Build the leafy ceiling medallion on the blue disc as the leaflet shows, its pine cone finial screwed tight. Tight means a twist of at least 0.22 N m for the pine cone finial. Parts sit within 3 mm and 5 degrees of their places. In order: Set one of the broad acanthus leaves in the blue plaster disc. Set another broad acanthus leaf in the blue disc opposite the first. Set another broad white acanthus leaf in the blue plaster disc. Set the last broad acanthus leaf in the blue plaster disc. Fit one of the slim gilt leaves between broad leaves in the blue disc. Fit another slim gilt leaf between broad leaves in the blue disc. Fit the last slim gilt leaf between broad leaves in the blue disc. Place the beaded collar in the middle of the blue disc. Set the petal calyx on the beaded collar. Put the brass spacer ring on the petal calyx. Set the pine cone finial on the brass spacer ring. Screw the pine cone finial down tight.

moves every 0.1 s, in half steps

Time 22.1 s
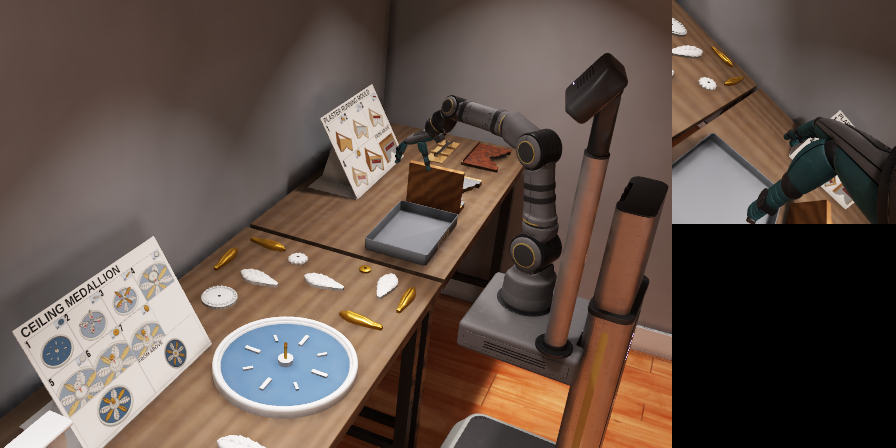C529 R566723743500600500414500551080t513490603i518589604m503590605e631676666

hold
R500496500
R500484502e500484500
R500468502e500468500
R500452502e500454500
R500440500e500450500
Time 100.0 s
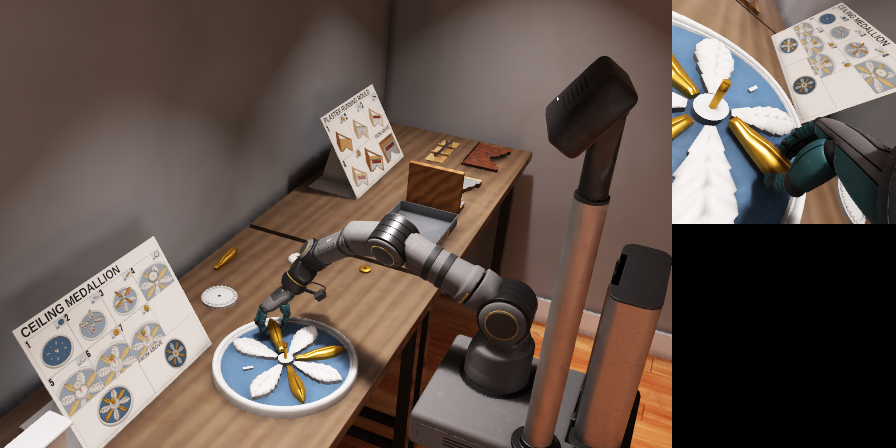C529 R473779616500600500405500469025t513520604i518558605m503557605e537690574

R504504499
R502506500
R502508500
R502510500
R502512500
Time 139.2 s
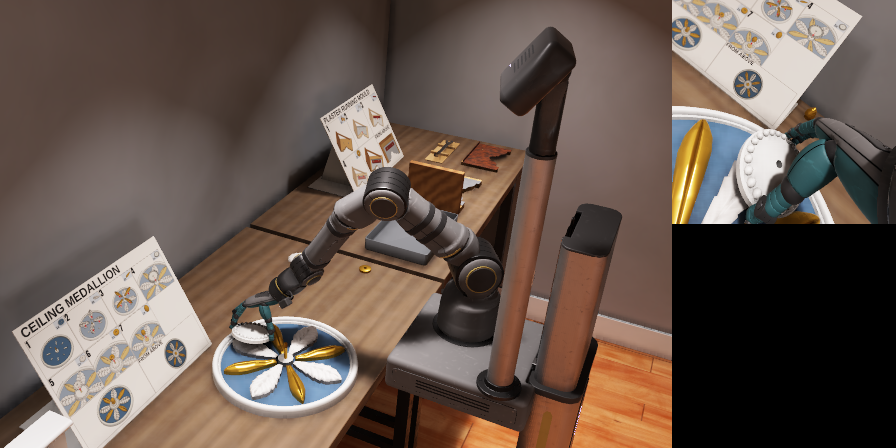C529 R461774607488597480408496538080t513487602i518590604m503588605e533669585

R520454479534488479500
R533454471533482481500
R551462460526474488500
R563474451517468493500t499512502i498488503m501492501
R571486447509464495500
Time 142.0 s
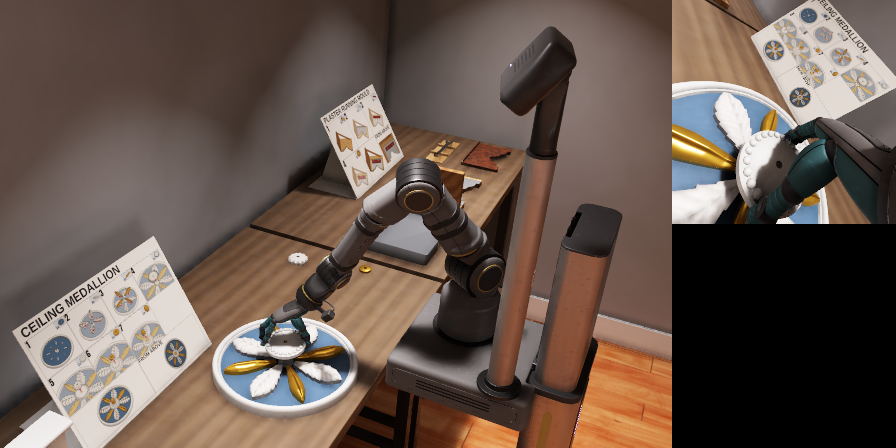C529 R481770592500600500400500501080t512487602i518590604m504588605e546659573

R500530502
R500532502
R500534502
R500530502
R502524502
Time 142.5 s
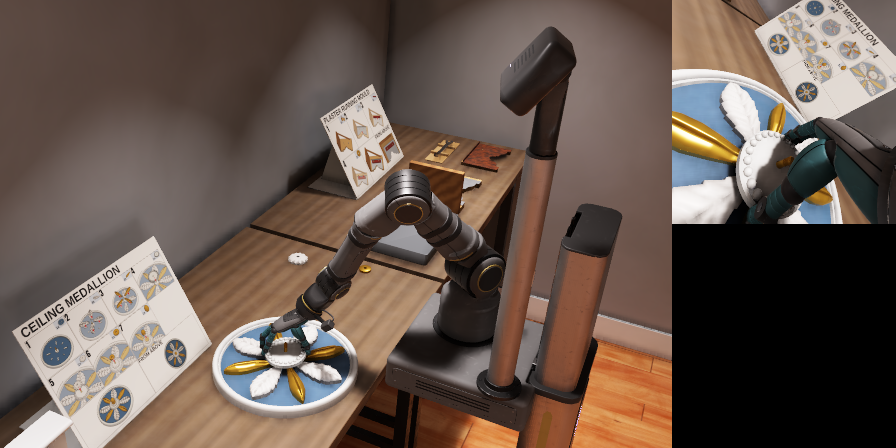C529 R481777591500600500400500501080t512487601i518589604m504588605e541664570

R500518502
Rt500511502
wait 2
Rt500508502i499491503m501494501
R502500502t500503501i500497501m500498500
Rt500499500i500501500m500501500
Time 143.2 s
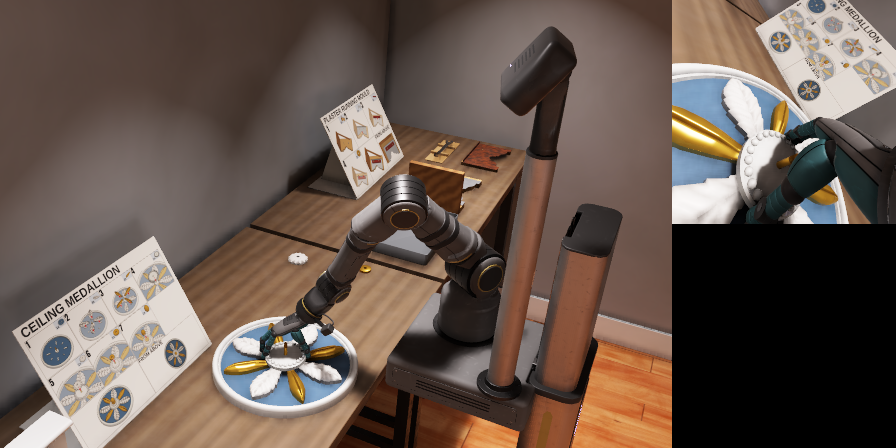C529 R481779592499600500400499501080t512486601i518590604m504588606e540666569

R502498502t500499499i500502499
R502482502t500498499i500502499m500502499
R501462504t499498499i500503499m500503499
R506438515498498500500t499496498i500506497m500505498
R511428532498494500500t500502502i500498501m500496501e554448551
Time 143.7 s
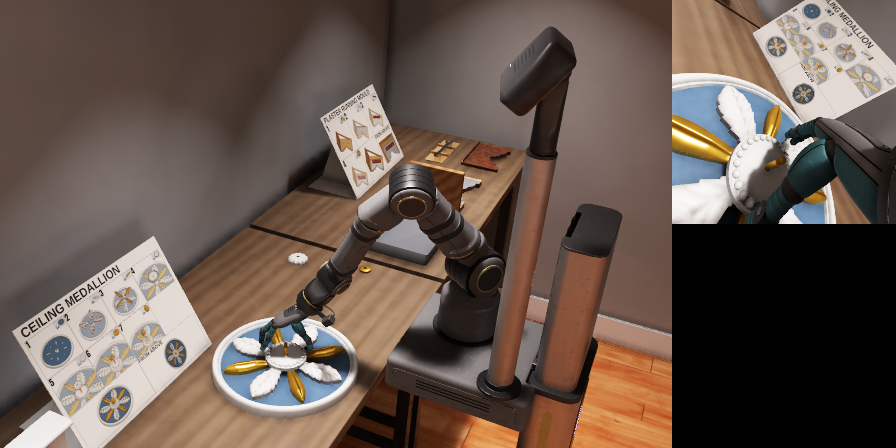C529 R482772593500600500400500501080t512482599i518593603m504592604e543661572

R522446566500490500500t501509504i500489502m500489501
R531474596500484500500t501514505i500486502m500488501
R538500618500482500500t501514503i500492501m500495500
R541510624500480500500i500496500m500495500
R543514624500480500500
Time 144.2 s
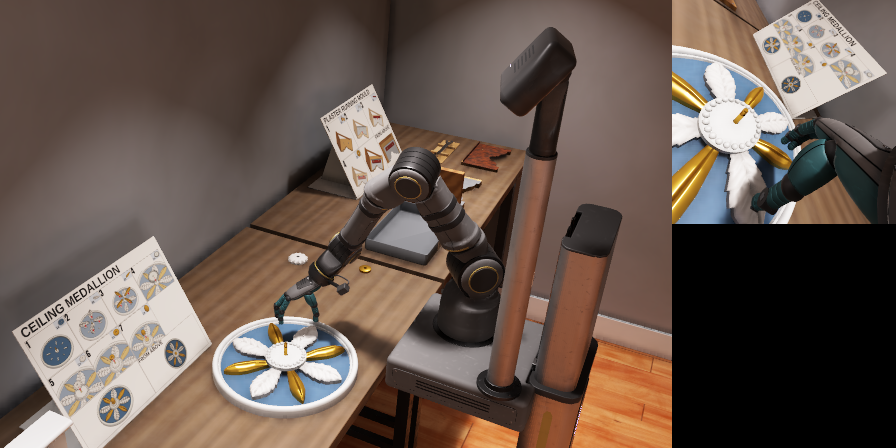C529 R489768614499600500401499488069t513498604i518579605m504580605e546658584

R543514624500480500500t500503500e457534554
R541516624500480500500t500504500i500498500m500499500
R541516624500480498500t500509501i500495500m500498500
R541516624500480498500t500501500i499500500m500499500
R541516622500480500500i500501500
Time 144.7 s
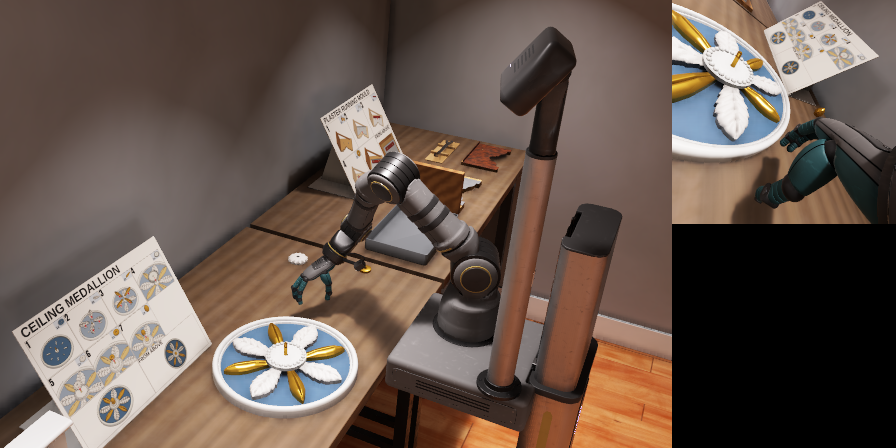C529 R498771641500600500404500473060t513504605i518576605m504577605e537667598

R541516622500480500500m500501500
R541516622500480500500
R543518624500480500500
R543518624500480500500
R541516622502480500500
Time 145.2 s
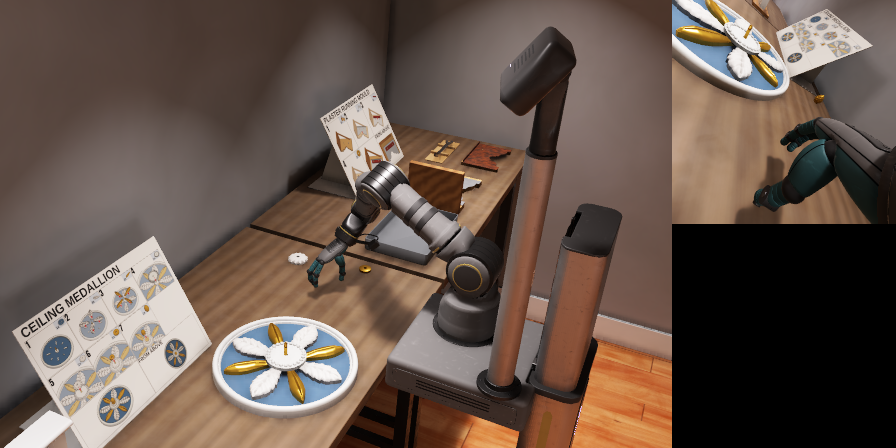C529 R507775668500600499409500458063t513501604i518577605m504578605e535681618

R539516622502482500500
R539514620502482500500
R537514611500482500500
R530510588500486500500
R521506560502490502500
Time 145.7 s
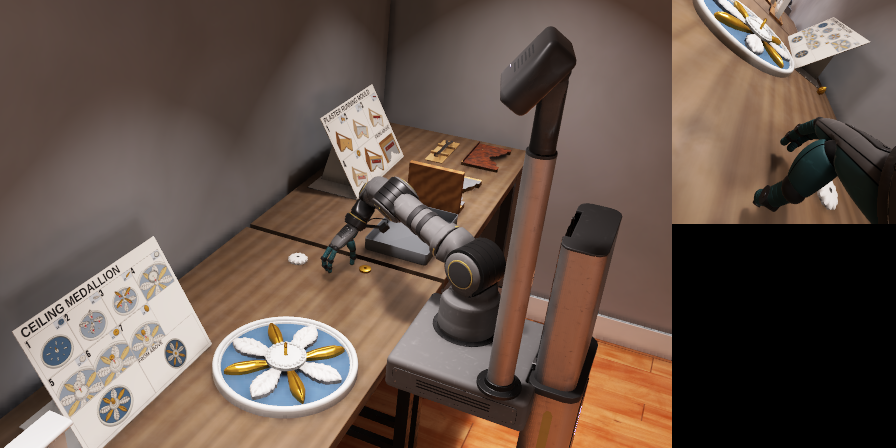C529 R515778692500600499415500447063t513501604i518577605m504578605e544699637

R509502532
hold
hold
R498500502500500500500
hold
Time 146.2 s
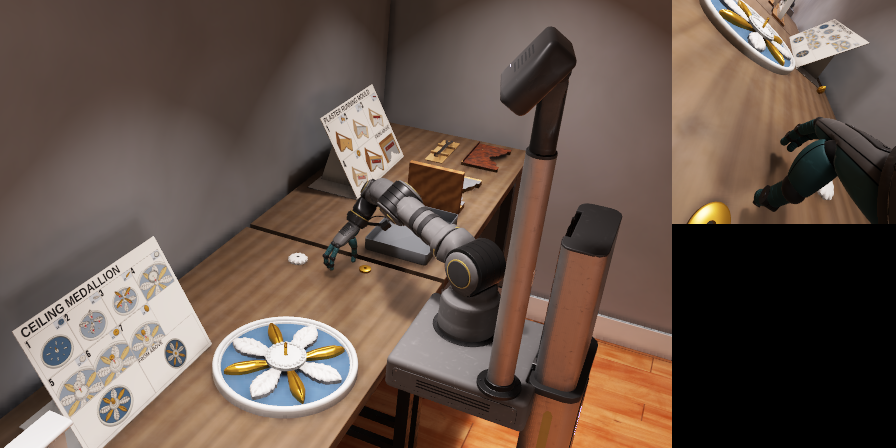C529 R516779694499600500416499446063t513501604i518577605m504578605e547703640

R500500500
B501500500
B509500500
B523500500
B539499500
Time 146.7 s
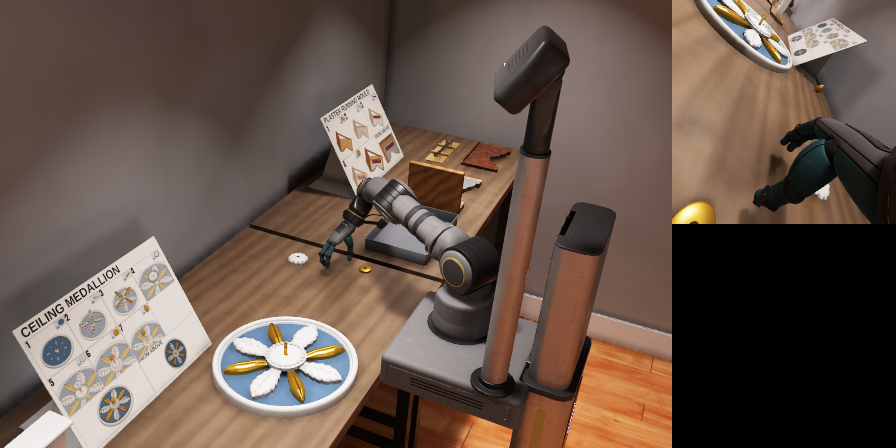C529 R511778697499600500416499446063t513501604i518577605m504578605e543703642

R493502503 B550499500
B555499499
B554499499
B546499500
B533499500
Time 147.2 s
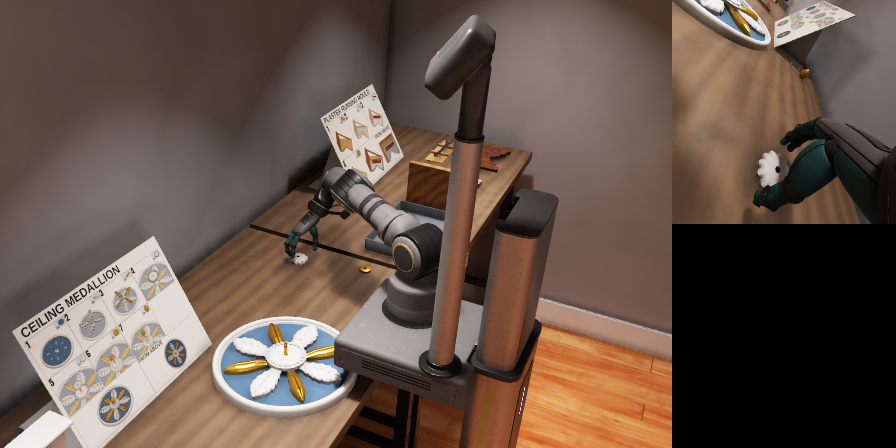C529 R487779710500600499416499446063t513501604i518577605m504578605e520703654

B517500500
hold
hold
hold
hold
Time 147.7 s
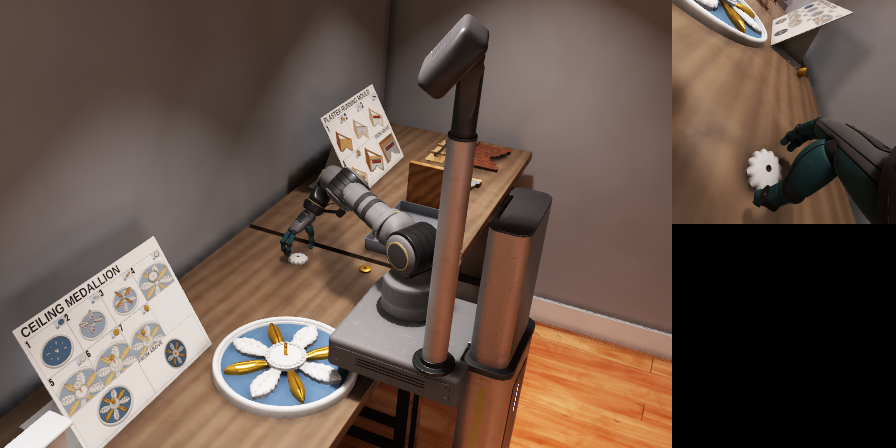C529 R485778711499600500416499446063t513501604i518577605m504578605e516703656

hold
hold
R498512500
R494524499t500503500i500498500m500497500
R494534499500500498500t500505500i500496500m500495500
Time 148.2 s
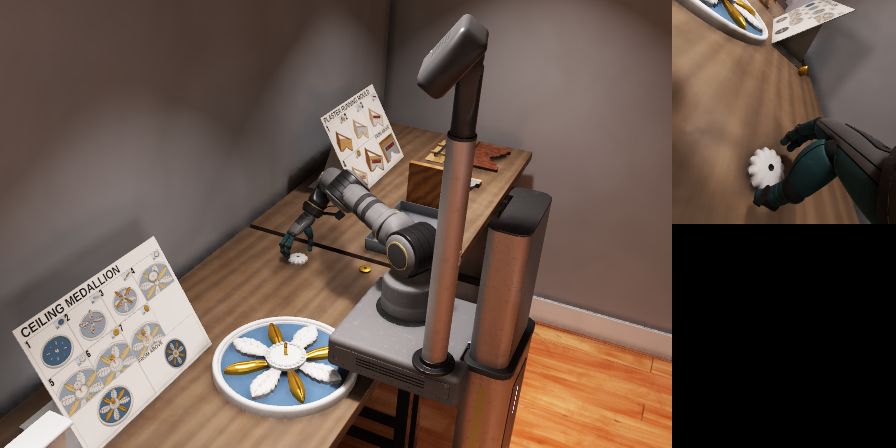C529 R485781711499600500416499446061t513502604i518576605m504577605e516704657

R496534499t500505500i500495500
R500526498t500505500i500495500m500495500
R500518498t500505500i500495500m500495500
Rt500505500i500495500m500495500
R500504500t499500500i500495500m500495500
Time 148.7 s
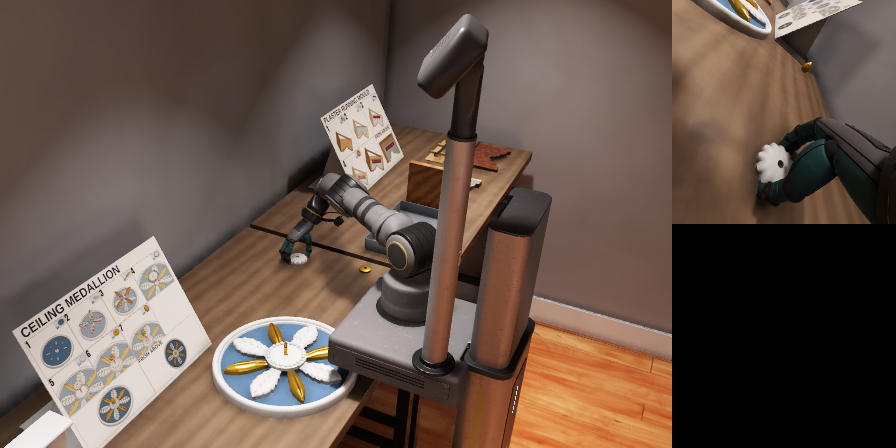C529 R484785711500600500416500446050t513508604i518570605m504570605e516707657

Rt500501500i500499500m499500500
Rt500506500i500498500m500499500
Rt501511500i500496500m500498500
Rt501513499i500493499m500496499
hold
Rt501512499i499492499m500495499
hold
R500500498
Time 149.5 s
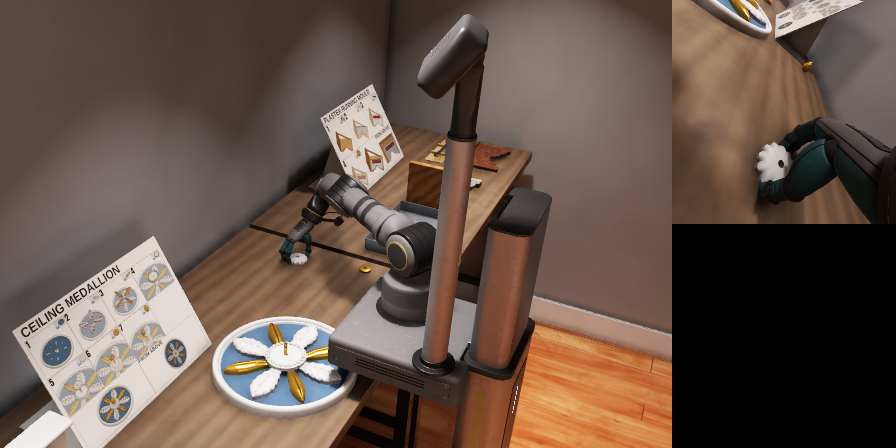C529 R484786711500600500416500446048t513509605i517569605m503570605e516707657

R500490490500496500500
R501478472500490500500
R500468439500478500500
R497462404500468500500
R497462382500460500500
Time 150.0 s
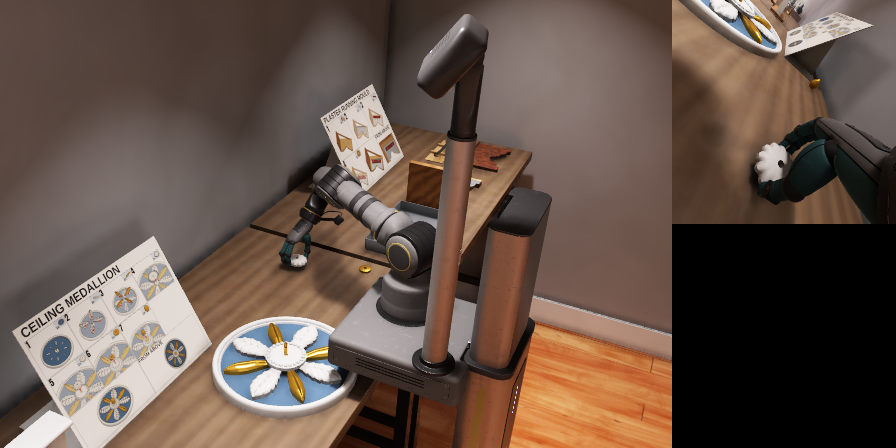C529 R484781699500600500424500435048t513509605i517569605m503570605e511699652

R499462372500458500500
R499464370498456500500
R499466368498456500500
R497468368498456500500
R497468368498456500500
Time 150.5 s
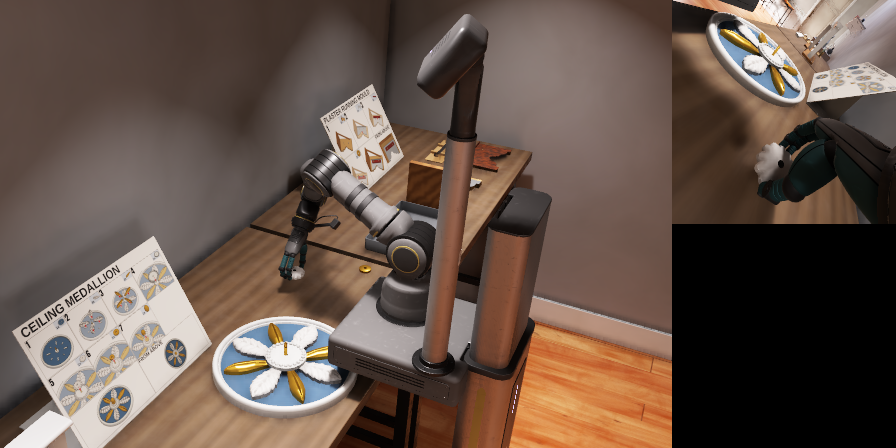C529 R483773671499600501449500414048t513509605i517569605m503570605e503682634

R497470368498456500500
R499472368498456498500
R499474370498456498500
R499474370498456498500
R497474370500456500500
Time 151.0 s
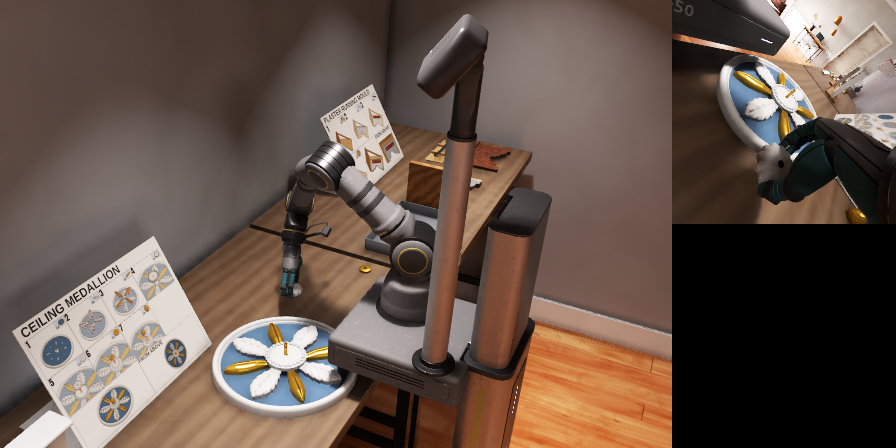C529 R483767642500600500479500402048t513509605i517569605m503570605e504669616

R497476368500458500500
R497478368498458500500
R499480368498458500500
R499484370498456500500t499512499i500492500m500496500
R499486370498458500500
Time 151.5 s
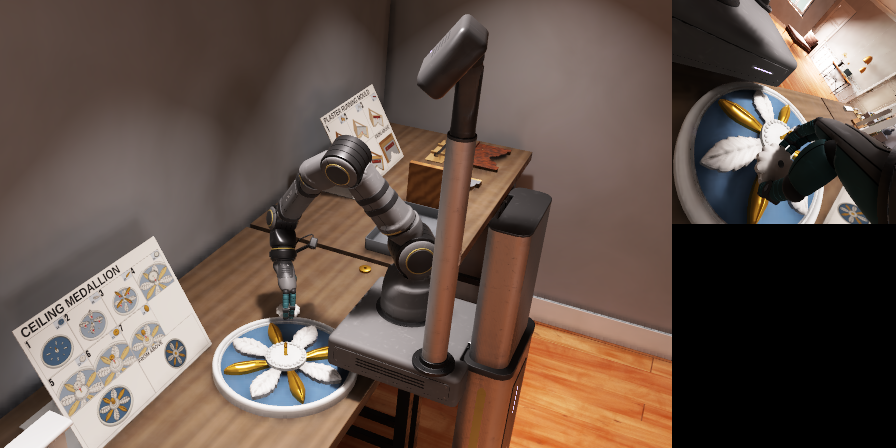C529 R482763613500600500512500401048t513509605i517569605m503570605e512660602

R499494372498458500500
R499502382500462500500
R499512409500468500500
R499518441500478500500
R499516471498488500500
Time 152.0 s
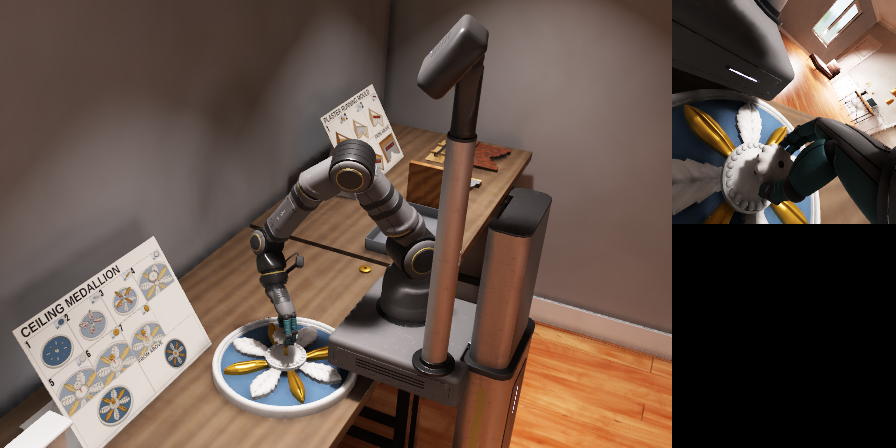C529 R482765592500600501536501407048t512509605i517569605m503570605e515658593

hold
Rt502512499
hold
hold
R503502505
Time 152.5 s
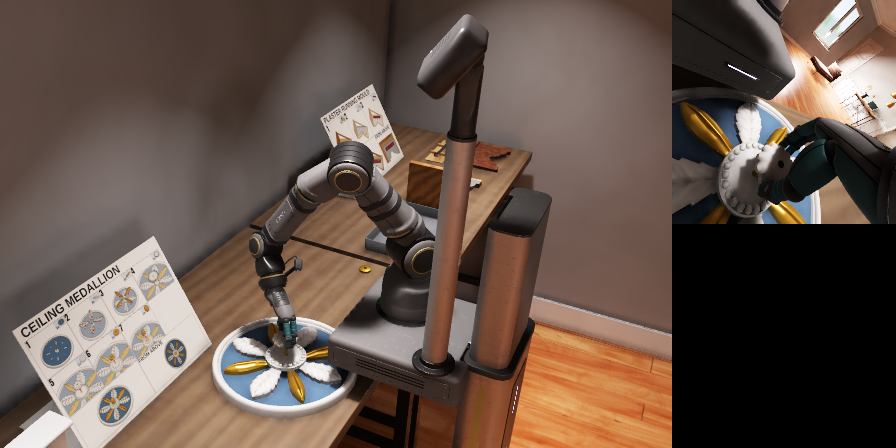C529 R482766591500600500537500407048t513509605i517569605m503570605e514659593

R505506505
R503508505
R502506502
R500506502
R500508502
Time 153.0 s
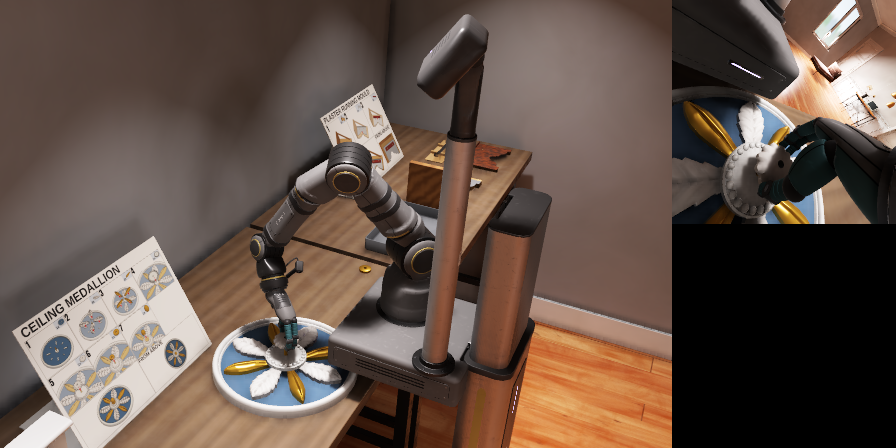C529 R482767592500600500537500407048t513509605i517569605m503570605e513660593

R500510502
R500512502e491508490
hold
hold
hold
hold
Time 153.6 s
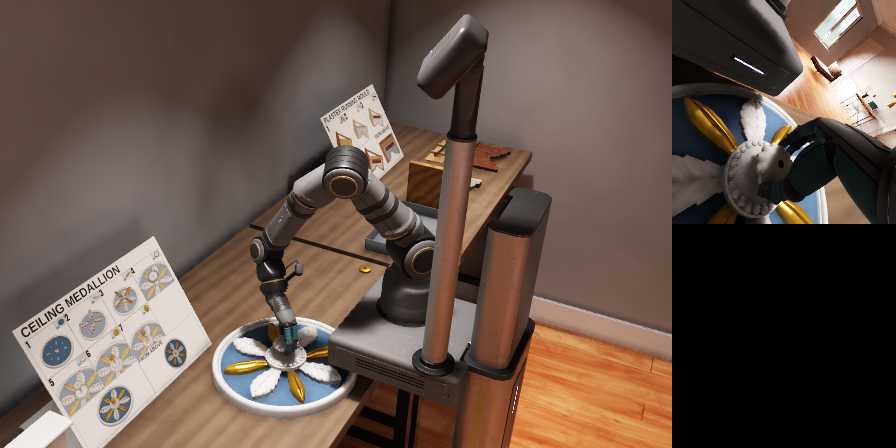C529 R482769592500600500537500407048t513509605i517569605m503570605e512661592

R502512502
R502524502
R500532502
R500532502
R500526502
